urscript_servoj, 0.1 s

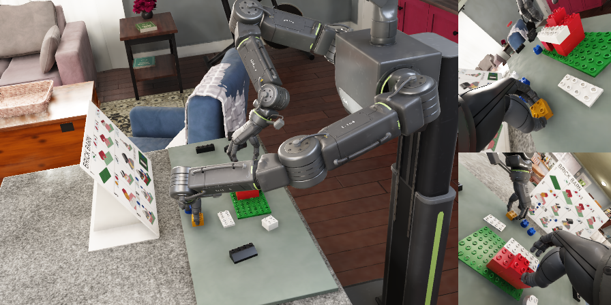R joints 115 23 -127 130 53 -69 120, 435 -54 117, 0 0 -100, 100 -3 0, 41, tips 12 13 104, 20 66 105, 5 67 105, -8 35 49, -18 35 44. L joints 76 15 -91 43 122 -66 -80, 608 58 33, 0 0 -100, 12 99 0, 27, tips 13 -19 104, 20 -59 105, 5 -59 105, -8 -34 55, -18 -33 50. Torso joints 811. Base. Camera 670 1156 853, -13 -86 -50, -97 21 -9
servoj([2.0106, 0.3943, -2.2166, 2.2657, 0.9254, -1.1967, 2.0943]) # right
rq_move(127) # right
set_thumb([0.012, 0.013, 0.104]) # right
set_index([0.020, 0.066, 0.105]) # right
set_middle([0.005, 0.067, 0.105]) # right
set_ring([-0.008, 0.035, 0.049]) # right
set_little([-0.018, 0.035, 0.044]) # right
servoj([1.3345, 0.2655, -1.5938, 0.7509, 2.1298, -1.1590, -1.4021]) # left
rq_move(168) # left
set_thumb([0.013, -0.019, 0.104]) # left
set_index([0.020, -0.059, 0.105]) # left
set_middle([0.005, -0.059, 0.105]) # left
set_ring([-0.008, -0.034, 0.055]) # left
set_little([-0.018, -0.033, 0.050]) # left
set_torso([0.811])
set_base([0.000, 0.000, 0.0000])

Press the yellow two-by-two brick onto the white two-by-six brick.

servoj([2.0525, 0.5932, -2.3083, 2.2855, 0.8663, -1.1147, 1.9660]) # right
rq_move(92) # right
set_thumb([0.012, 0.006, 0.104]) # right
set_index([0.020, 0.073, 0.105]) # right
set_middle([0.005, 0.074, 0.105]) # right
set_ring([-0.008, 0.034, 0.053]) # right
set_little([-0.018, 0.033, 0.048]) # right
servoj([1.3771, 0.3065, -1.6296, 0.8573, 2.1468, -1.1329, -1.3368]) # left
rq_move(222) # left
set_thumb([0.017, -0.057, 0.087]) # left
set_index([0.018, -0.038, 0.098]) # left
set_middle([0.004, -0.040, 0.096]) # left
set_ring([-0.008, -0.034, 0.053]) # left
set_little([-0.017, -0.033, 0.047]) # left
set_base([0.000, 0.000, -0.0001])
